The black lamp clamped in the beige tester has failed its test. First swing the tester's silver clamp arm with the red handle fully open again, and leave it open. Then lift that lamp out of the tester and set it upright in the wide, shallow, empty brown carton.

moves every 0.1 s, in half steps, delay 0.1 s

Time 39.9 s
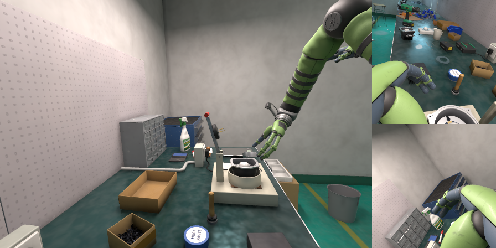C509 R645473435406534502499490600118t515472641i523610644m506610644e782440370 L569561422437577513520500598118t515528641i523390644m506390644e610455373

L456560508
L458558507502500499500
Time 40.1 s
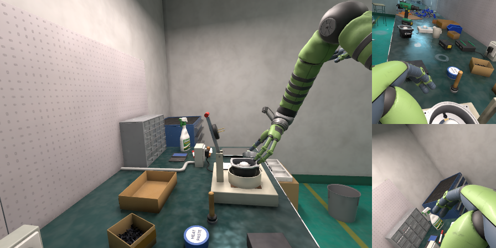C509 R645473435406534502499490600118t515472641i523610644m506610644e782440370 L565566422437577512520501598118t515528641i523390644m506390644e608458376

L462550506
L467540502
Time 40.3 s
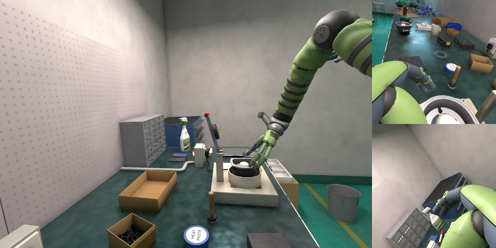C509 R645473435406534502499490600118t515472641i523610644m506610644e782440369 L562571423437577513520500598118t515528641i523390644m506390644e607461379

L472532503
L484520501
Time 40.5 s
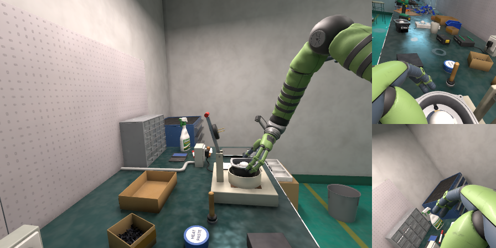C509 R645473435406534502499490600118t515472641i523610644m506610644e783440369 L559575424437577513520500598118t515528641i523390644m506390644e605464380

hold
L499500498
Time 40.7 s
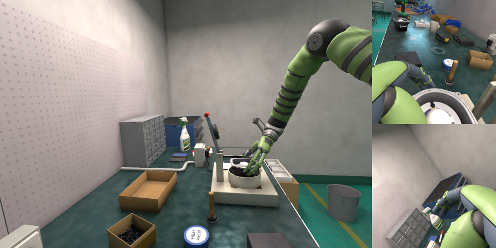C509 R645473435406534502499490600118t515472641i523610644m506610644e783440369 L558576424437577513520500598118t515528641i523390644m506390644e605464381

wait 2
Li500505499m500504499
hold
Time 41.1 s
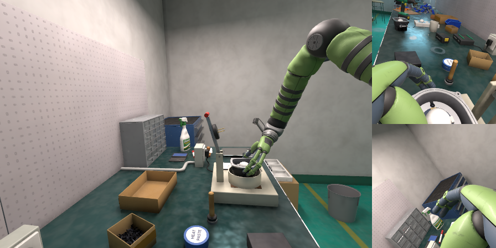C509 R645473435406534502499490600118t515472641i523610644m506610644e783440369 L558576424437577513520500598118t515528641i523390644m506390644e605464381

Lm500505500
Li500505500m500506500
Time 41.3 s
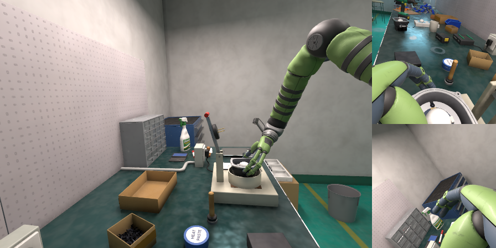C509 R645473435406534502499490600118t515472641i523610644m506610644e783440369 L558576424437577513520500598118t515528641i523395643m506394643e605464381

Li500506500m500506500
Li500506500m500505500
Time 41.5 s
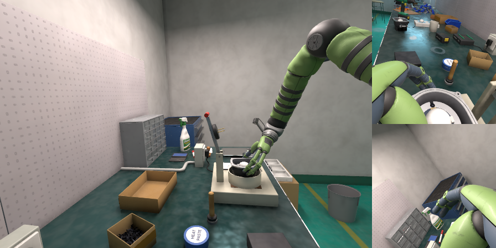C509 R645473435406534502499490600118t515472641i523610644m506610644e783440369 L558576424437577513520500598116t515528641i523397643m506397643e605464381

Li500506500m500505500
Li500501500m500505500
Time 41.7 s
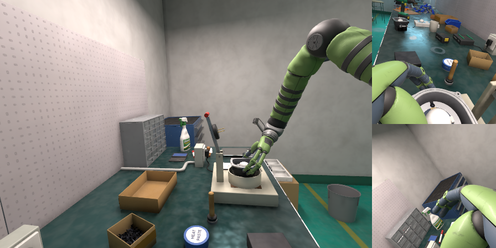C509 R645473435406534502499490600118t515472641i523610644m506610644e782440369 L558576424437577513520500598112t515528641i523401643m506402643e605464381

Lm500505500
Lt500498501i500502501m500500501
Lt500485505i499512501m500504500
Lt500471508i499522500m500509499
